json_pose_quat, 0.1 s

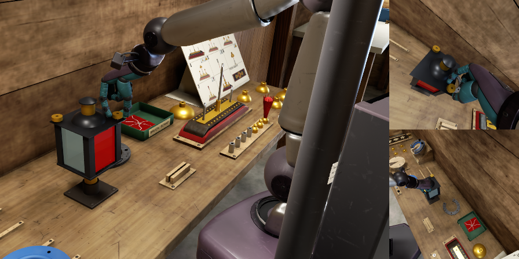R 484 140 233, 0 0 -100, 96 27 0, 5, tips 0 31 124, 31 59 125, 7 45 70, -10 42 61, -21 40 56. Camera -295 596 665, 65 -60 -46, -64 -76 8
{"arm": {"position": [0.484, 0.140, 0.233], "rotation": [0.001, 0.606, 0.796, 0.000], "gripper": 0.005, "thumb": [0.000, 0.031, 0.124], "index": [0.031, 0.059, 0.125], "middle": [0.007, 0.045, 0.070], "ring": [-0.010, 0.042, 0.061], "little": [-0.021, 0.040, 0.056]}}

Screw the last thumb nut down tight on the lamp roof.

{"arm": {"gripper": 0.000, "thumb": [0.007, 0.042, 0.123], "index": [0.025, 0.049, 0.123], "middle": [0.007, 0.045, 0.069]}}
